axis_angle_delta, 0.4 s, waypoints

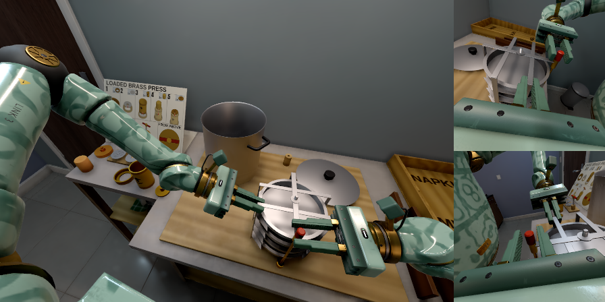R 328 -46 1045, -21 97 -15, 98 21 1, 29. L 375 46 1020, 15 -93 -34, -99 -17 0, 9. Base. Camera 133 31 1410, 68 27 -68, 37 -93 0

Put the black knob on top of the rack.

right position: 0.2 -0.5 0.4; gripper: 3.4
left position: 0.1 0.0 0.0; rotation: -0.32 0.70 0.64 0.3; gripper: 0.0
